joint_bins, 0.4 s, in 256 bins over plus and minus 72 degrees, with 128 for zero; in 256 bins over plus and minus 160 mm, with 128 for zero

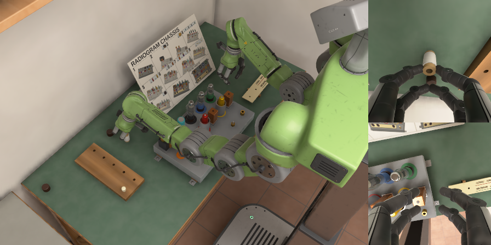R joints 10 -23 84 50 123 144 -146, 475 -265 184, 0 0 -100, -19 -98 0, 33, tips 19 -24 146, 18 25 146, -18 24 146, -18 -24 147. L joints -5 36 8 46 151 82 83, 714 162 56, 35 7 -93, -17 98 0, 16, tips 18 15 146, 18 -17 146, -18 -6 143, -18 6 143. Torso joints 820. Base. Camera -23 714 1341, 35 -47 -81, -79 -61 1

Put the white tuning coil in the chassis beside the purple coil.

128 128 128 128 128 128 128 66 128 128 128 128 128 128 128 128 128 128 128 128 126 118 142 142 117 154 123 0 128 127 128 128 129 128 128 128 128 128 128 128 128 128 128 128
